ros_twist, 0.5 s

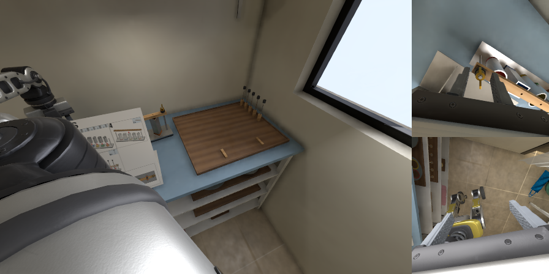R 249 -204 407, 0 0 -100, 0 -100 0, 110. L 50 745 155, 0 0 -100, 100 -2 0, 42. Base. Head 43 44. Camera 100 56 536, 53 49 -69, 68 -73 0

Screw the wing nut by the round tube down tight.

right_twist: {linear: {x: 0.000, y: 0.000, z: 0.000}, angular: {x: 0.00, y: 0.00, z: 0.00}}
right_gripper: {position: 0.110}
left_twist: {linear: {x: -0.001, y: 0.001, z: 0.000}, angular: {x: 0.00, y: 0.00, z: 0.00}}
left_gripper: {position: 0.008}
cmd_vel: {linear: {x: 0.000, y: 0.000}, angular: {z: 0.000}}
head: {pan: 0.00, tilt: 0.00}
